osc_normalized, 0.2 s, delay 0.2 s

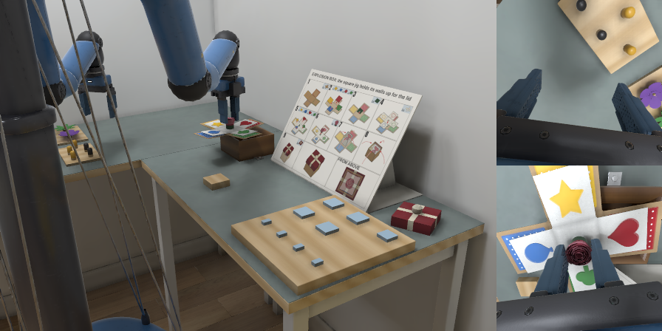R 526 -39 127, 0 0 -100, 97 -25 0, 32. L 362 372 128, 0 0 -100, -25 97 0, 94. Base. Camera -585 -909 533, 75 54 -37, 58 -82 -3

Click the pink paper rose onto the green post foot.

[0.000, 0.000, 0.000, 0.000, 0.000, 0.000, 0.44, 0.000, 0.000, 0.000, 0.000, 0.000, 0.000, -1.00, 0.012, -0.014, 0.016]
